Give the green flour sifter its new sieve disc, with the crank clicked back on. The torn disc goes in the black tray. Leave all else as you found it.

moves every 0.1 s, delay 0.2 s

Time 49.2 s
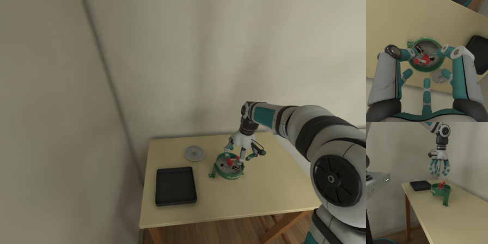C538 R567641370500600499414500551074t500455647i543486647m526536647r474536647l458487647e557540276

R502500500
hold
hold
hold
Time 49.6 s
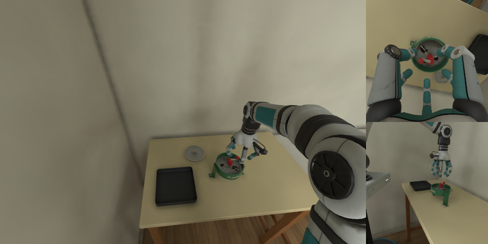C538 R570641372500600500414500552075t500455647i543486647m527537647r473536647l457486647e558541277

hold
hold
R501498497
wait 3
R495507504500499500500t500502500i498500500m499499500r501499500l503500500
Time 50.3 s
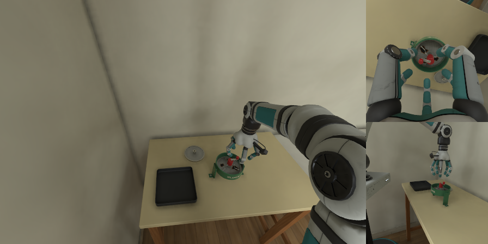C538 R570641371500600500414500552075t500455647i543486647m527537647r473537647l457486647e558541277

R489516510500498500500t500506500i495502500m497496500r503496500l506502500
R487523512t500509500i491503500m495493500r505493500l509503500
R489525510500499500500t500510500i490503500m494491500r506491500l510503500
R494527505t500506500i493502500m494491500r506491500l506502500
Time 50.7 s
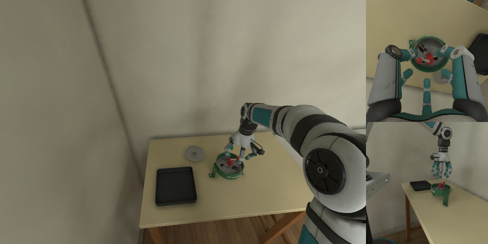C538 R567645374500600500414500550071t500457647i541487647m526535647r474535647l460487647e558542281

R499528500t500506500i495502500m497496500r503496500l506502500
R501526498t500501500i498500500m499499500r501499500l502501500
R501522498t500509496i488504495m493491495r507491495l513504495
R500515499t500502500i498501500m499499500r501499500l501500500
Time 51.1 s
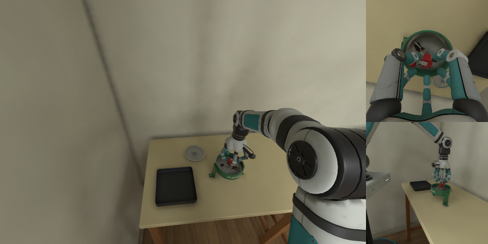C538 R564657377500600499413501549049t500467647i532490647m519526647r481526647l469490647e557545287

R500508499t500505499i494502498m496495498r504495498l507502498
Rt500510496i486504494m492489494r508489494l514505493
R501500498t500498501i503499501m501502501r499502501l497499501
R501499498t500497502i505498503m503504503r497504503l495498503
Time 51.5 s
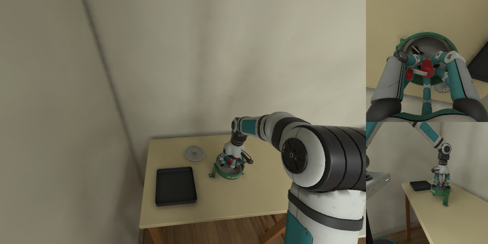C538 R564665377500600499413501550040t500472646i526492645m516522645r484522645l475492646e558547291

Rt500498503m505506504r495506504
Rt500503501l497499502
Rt500504500l499500500
Rt500505500i501500500l499500500
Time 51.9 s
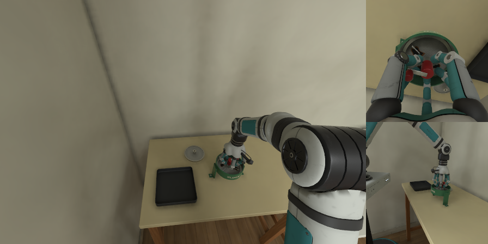C538 R564665376500600500413500549039t500474646i526491646m517523646r483523646l475492646e558547291

Rt500505500
Rt500505500
Rt500505500
Rt500505500
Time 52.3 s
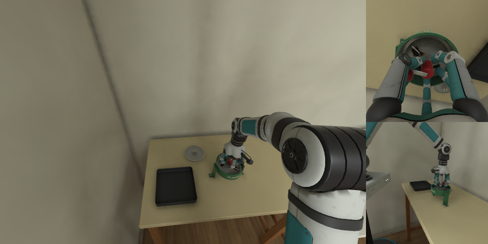C538 R564665376500600500413501549036t500480647i527491646m517523647r483523647l474492647e558547291

Rt500503498i496501498m497496498r503496498l505501498
Rt500513492i482506491m488484491r512484491l518506491
Rt500523484i468510480m480473480r520473480l532510480
Rt500529478i465511473m478471473r522470472l535512472
Rt500529478i472509477l530511475
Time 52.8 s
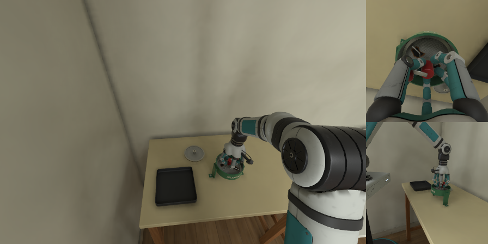C538 R564665376501600500413501550026t500484646i521493644m514518644r486518644l480493644e558547291

Ri472509478m479474475
Rt500528479l529510476
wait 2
R499492499
R499484499
R500474499
R501467499
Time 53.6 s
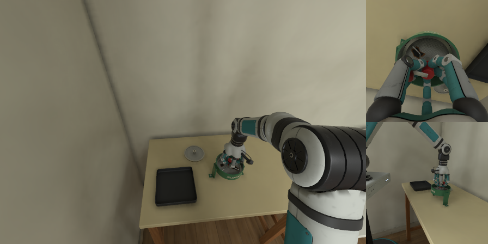C538 R564663376501600500413501549021t500485645i516496641m512515643r488517643l484494642e557547289

R508461498t500525482i474505481m480478479r519473476l525513480
R518461497t500520486i480503487m483483485r515478483l519511486
R531471495t500519487i481502488m484484486r514479484l517510487
R541485493t500520486i479503487m483483485r516478482l520511486
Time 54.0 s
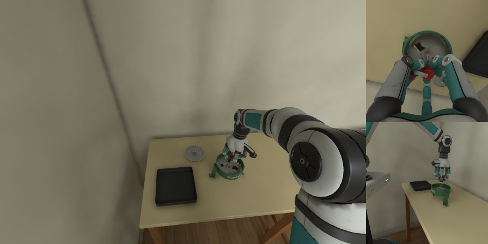C538 R566651376501600500413501549021t500486645i516496641m513515643r488517643l485493642e558544284

R547500492t500519487i481502488m484484486r515479484l518510487
R550509492
R550515492l518511487
R547518492m483485486
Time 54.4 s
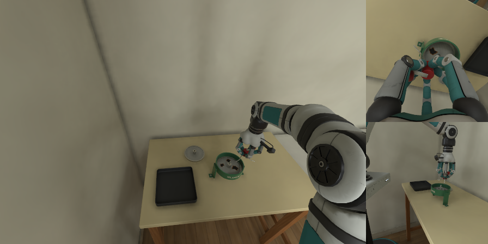C538 R584645374500600500413500549021t500486645i516496641m513515643r487517644l484493642e564543282

R542527493t500522485i477503485m481482483r517476480l522512484
R536535494t500524482i474504481m479479479r519473476l525513480
R527542495t500527480i471505478m477476475r521470472l528514476
R519546495
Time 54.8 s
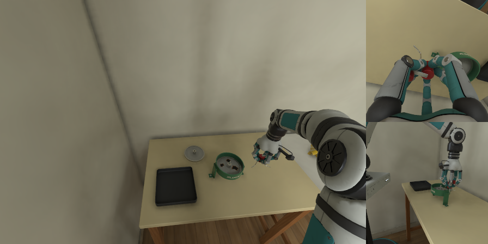C538 R604655371500600500413500549021t500486645i516496641m513515643r487517644l484494642e572547288

R511547496
R506544498l527515476
R503535499
R501524499501500500500
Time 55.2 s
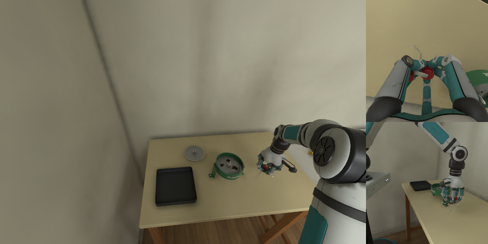C538 R611673370500600499413500549021t500486644i515496641m512515643r487517643l484494642e576553294

R500513498
R500506498t500520486i478504484m482481483r517476480l522511483
Rt500507496i492501496m493493496r506491495l508504496
Rt500499500i499500500m499500500r500500501l500500501
